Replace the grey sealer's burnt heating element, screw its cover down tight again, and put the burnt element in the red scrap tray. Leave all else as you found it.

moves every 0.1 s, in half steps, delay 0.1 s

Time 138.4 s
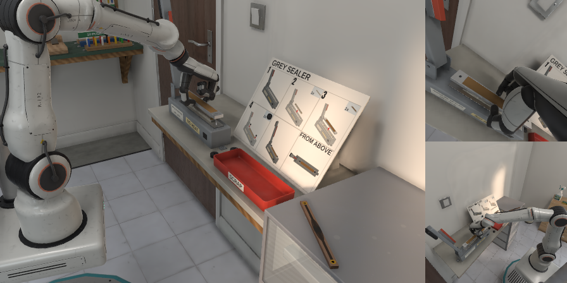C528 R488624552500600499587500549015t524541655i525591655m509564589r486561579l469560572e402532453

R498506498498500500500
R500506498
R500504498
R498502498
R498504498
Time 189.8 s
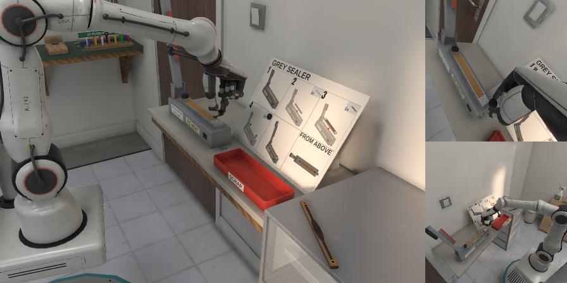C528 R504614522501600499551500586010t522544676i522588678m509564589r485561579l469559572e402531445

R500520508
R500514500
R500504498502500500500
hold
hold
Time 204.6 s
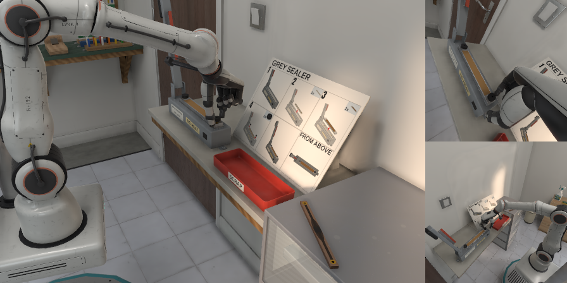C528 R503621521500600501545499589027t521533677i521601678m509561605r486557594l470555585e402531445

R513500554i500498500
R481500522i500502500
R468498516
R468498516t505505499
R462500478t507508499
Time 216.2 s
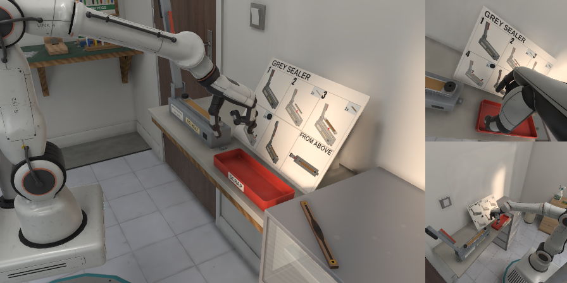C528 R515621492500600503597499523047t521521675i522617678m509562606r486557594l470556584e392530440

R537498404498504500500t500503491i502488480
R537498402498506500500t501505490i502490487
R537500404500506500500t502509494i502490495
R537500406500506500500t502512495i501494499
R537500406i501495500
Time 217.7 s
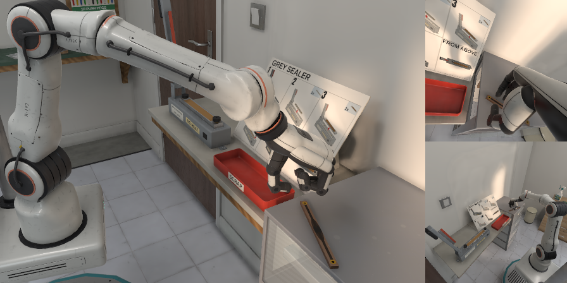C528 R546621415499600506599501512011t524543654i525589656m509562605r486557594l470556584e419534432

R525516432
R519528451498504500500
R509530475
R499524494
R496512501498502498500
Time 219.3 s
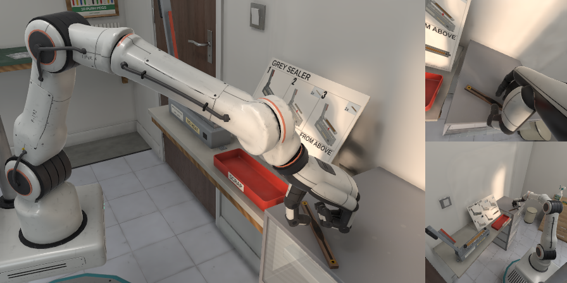C528 R552628399499600505600500508011t524543654i525590656m509562605r486557594l469556585e428539426

R500498502
hold
hold
R501504504
R503510507500498500500
R501514504
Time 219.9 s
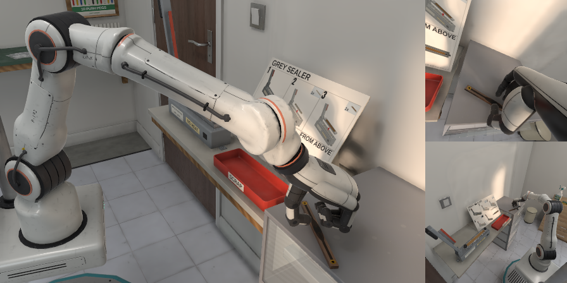C528 R552628399499600505600500508011t524543654i525590656m509562605r486557594l469556585e428539426

R500514500
R498514500
R498512502
R498510502
R498508502
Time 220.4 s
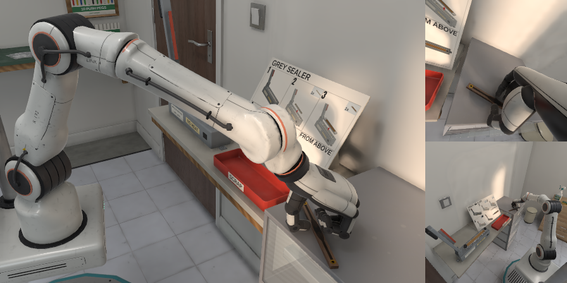C528 R553633400499600505600500509011t524543654i525590656m509562605r486557594l469556585e430540426

R498506500
hold
hold
Rt500502501i500498501
Rt500505501i500496501
hold
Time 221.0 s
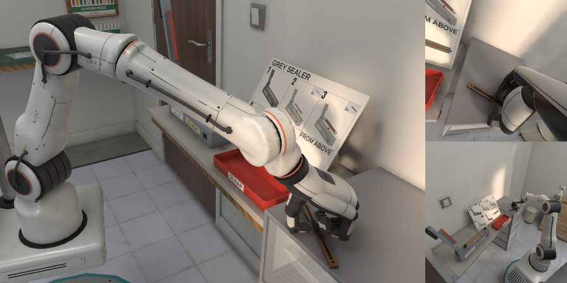C528 R553634400499600505600500509010t524544655i525589656m509562605r486557594l469556585e430540426

Ri500495500
Rt500502500i500495500
Rt500502500
R498502502t500503500i500499500
Rt500501499i500498499r500500499l501500499
Rt501505497i501493497m500500496r500500496l501500497
Rt501510494i502488494m500499495l501501496
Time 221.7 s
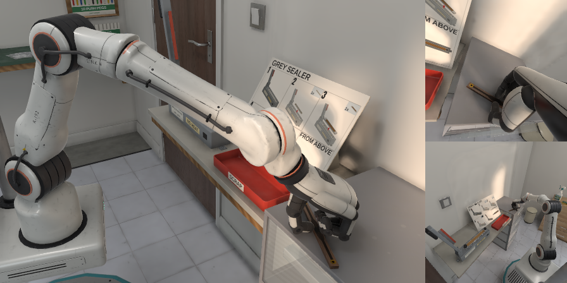C528 R553634399499600505600500509002t524550655i525583656m509562605r486557594l470556585e430540426

Rt501511495m500500495r500500496l501501496
Rt501512495i502488495m500500495r500500496l501501496
Rm500500495r500500496
Rm500500496r500501496l500501497
Rm500500496r500501496l500501497
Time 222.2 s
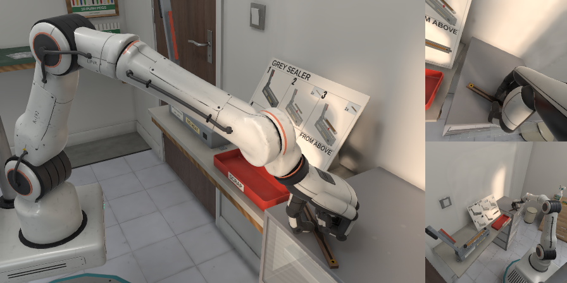C528 R553634400499600505600500509000t525550654i526582656m509561597r486557587l470557578e430540426

Rm500500496r500501496l500501497
R498498502m500501496r500501496l500501497
R498494502
R498488502m500502498r499502498l500501498
R498482500
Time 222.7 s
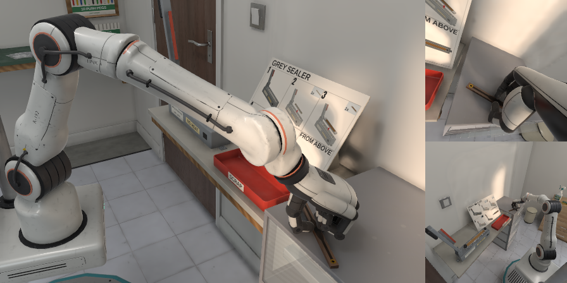C528 R553634400499600506600500509001t524550654i526581656m509562591r486558581l469559574e430540426

R498480500
R498478500m500501499r500502499
R498478500
R498482500
R498490500
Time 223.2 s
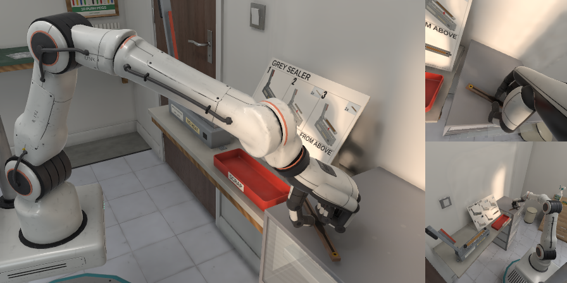C528 R553629400499600505600500509002t524550654i526581656m509564589r486561580l469560572e429539426

hold
hold
R495498513498498500500
R488496528497494497500
R482496547497492497500
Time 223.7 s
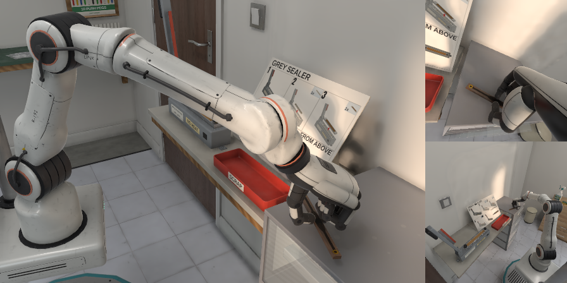C528 R552628400499600505600500509002t524550654i526581656m509564589r486561580l469560572e428539426

R476496562494490499500
R471496578492488498500
R467494589492486498500
R463494594492484498500
R463496594492484498500
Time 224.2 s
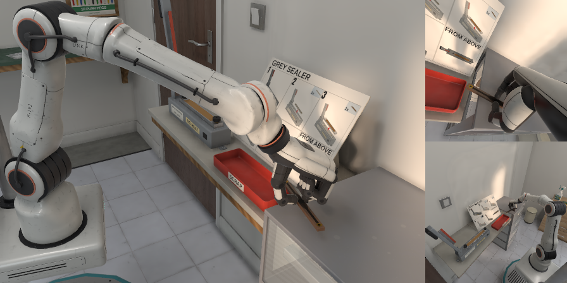C528 R546628418501600499598499519002t524550654i526581656m509564589r486561580l469560572e419534434

R463496594493484496500
R465496595492484498500
R465496595494484499500
R463498596494484499500
R464496592494484499500
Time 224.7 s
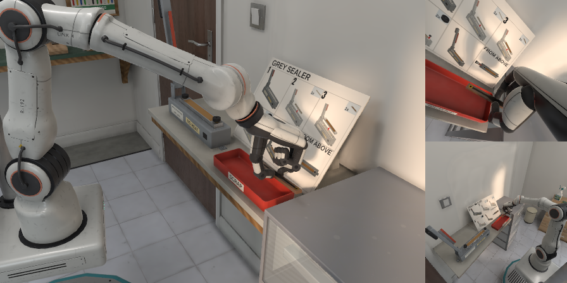C528 R537627444505599490594499534002t524550654i526581656m509564589r486561580l469560572e407531440

R467496589494486499500
R471500576494488499500
R476504562496488499500
R486508536498492500500
R493512515500496500500
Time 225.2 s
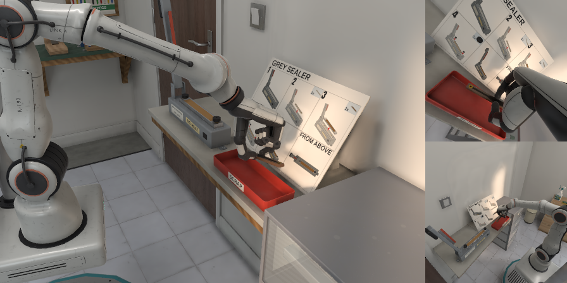C528 R529627466509598484589500546002t524550654i526581656m509564589r486561580l469560572e400531442

R497508503
R498502500
hold
hold
hold
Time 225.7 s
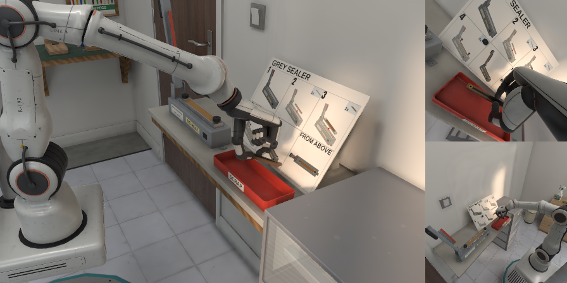C528 R528629468509598484588500548002t524550654i526581656m509564589r486561580l469560572e400531442

hold
hold
R500498498
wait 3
R496502499
R492506498
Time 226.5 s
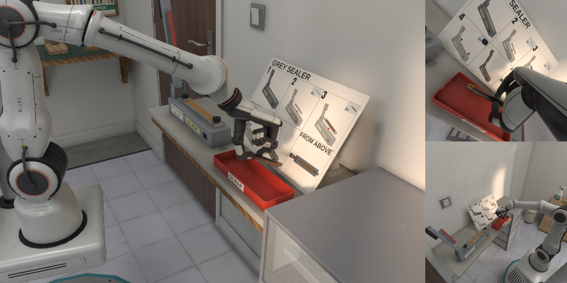C528 R529629468509598484588500548002t524550654i526581656m509564589r486561580l469560572e401531442

R488512499
R486516499500502500500
R488524499
R492528498500502498500
R494528499
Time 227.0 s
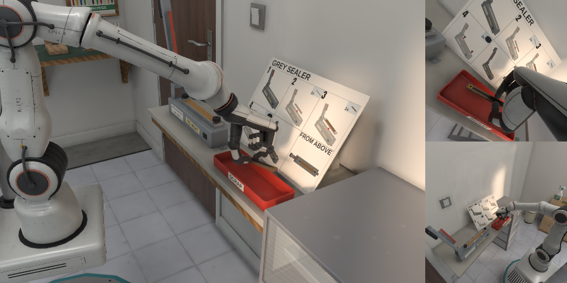C528 R526633468509598484588500547002t524550654i526581656m509564589r486561580l469560572e400531442

R498522500t503512494i503488493
R498520500
R500516498
R500512498
R498506500
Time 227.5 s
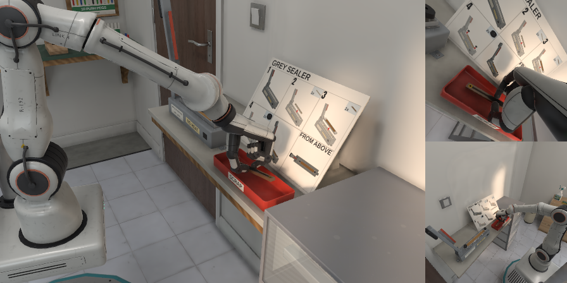C528 R526640468509598484589499546002t526550654i527581656m509564589r486561580l469560572e402531442

R498502500
R498500500500500500500t501509496i501491495
Rt500503499i500497499
Rt500499500i500501500
Rt500498500
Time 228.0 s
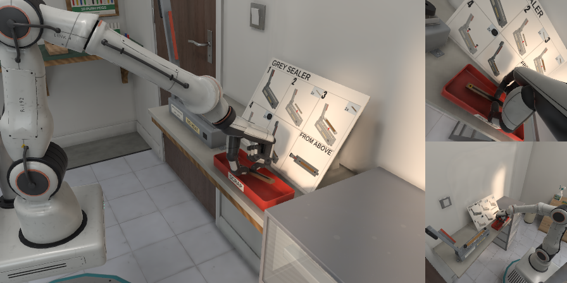C528 R525641468509598484589499546002t525550654i527581656m509564589r486561580l469560572e402531442

Rt500498500i500502500
Rt500495500i499506500m500499505r500499502l501498503
Rt499496500i498506500m500498510r500495505l501497504
Rt499498500m500497511r500497508l501497508
Rm500499509r500499505l500499505
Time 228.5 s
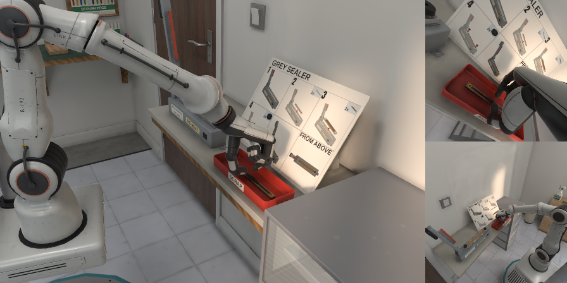C528 R525641468509598484589499546009t525545654i526587656m509563594r486559583l469557575e402531442

Rm500500506r500500503l500499503
Rr500500503l500500502
Rm500500502l501500502
Rr500500503l501500502
Rr500500503l501500503
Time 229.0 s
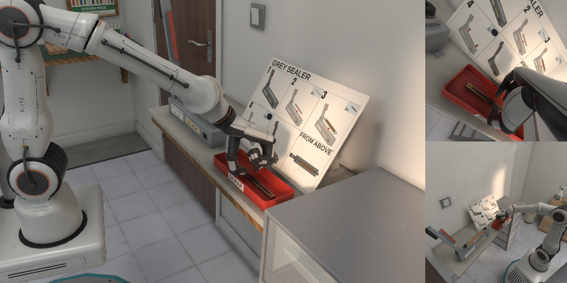C528 R525641468509598484589499546009t524545654i525588656m509562604r486557590l469556582e402531442

Rr500500503
R500496498
R500486500
R500474500
R502456500
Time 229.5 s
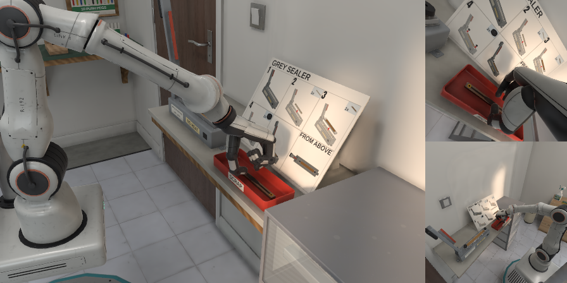C528 R526640468509598484589499546009t524545654i525588656m509561605r486557593l470556584e402531442

R502442500
R496428499502502498500
R490416498505504497500t500497500i499503500
R481416492510510494500t499491500i498509500
R473420490517516489500t499487502i498513502
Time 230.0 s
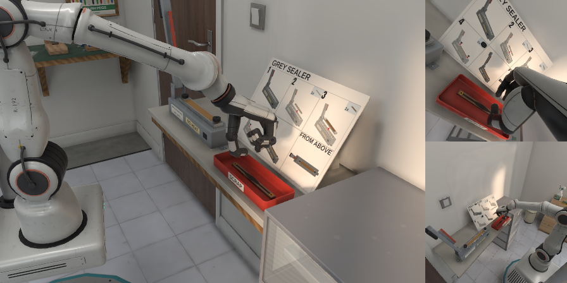C528 R525624468511598486589497545010t524544654i525589656m509562605r486557594l470556584e394530441

R468436489521520488500t496485511i497515512
R468446489521520486500t498486519i498515520
R472460490519518488500t499491516
R475470491514514491500
R483478492511510494500t500499503
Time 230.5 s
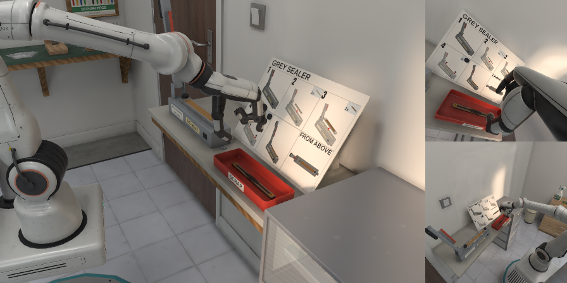C528 R518607466522598501594479527043t521522673i521613676m509562605r486557594l470556584e374532438

R489486494507506495500t500499501
R495494497t501500500
R498498500502502500500t500499500
hold
hold
